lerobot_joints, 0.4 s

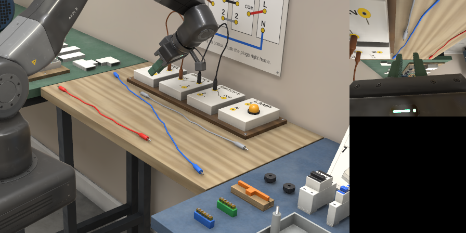R joints 1 60 56 44 74 69, 680 96 899, -5 67 -74, -100 -7 0, 22. Torso joints 474. Base. Camera -528 -939 1473, 71 57 -41, 63 -77 3
{"j1.pos": 0.6, "j2.pos": 60.3, "j3.pos": 56.0, "j4.pos": 44.2, "j5.pos": 73.7, "j6.pos": 68.7, "grip.pos": 20, "t1.pos": 474.0, "forward.pos": 0.0, "left.pos": 0.0, "turn_left.pos": 0.0}

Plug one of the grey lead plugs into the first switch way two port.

{"j1.pos": 0.5, "j2.pos": 59.7, "j3.pos": 65.7, "j4.pos": 55.6, "j5.pos": 58.1, "j6.pos": 69.9, "grip.pos": 20, "t1.pos": 474.0, "forward.pos": 0.1, "left.pos": -0.1, "turn_left.pos": 0.0}
